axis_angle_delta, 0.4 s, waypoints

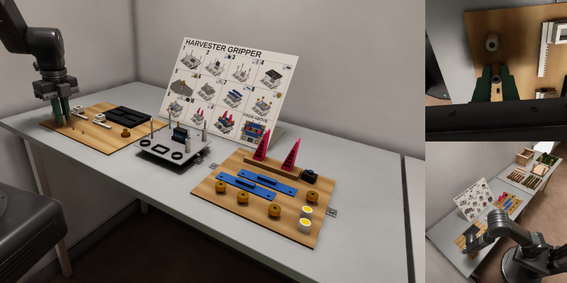R 490 187 30, 0 0 -100, 98 -22 0, 13. Base. Camera -116 -477 399, 85 24 -47, 31 -95 7

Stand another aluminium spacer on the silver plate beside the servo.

position: 0.9 -2.9 3.0; rotation: -0.16 -0.13 0.98 0.6; gripper: 0.0
base: 0.0 0.0 0.0
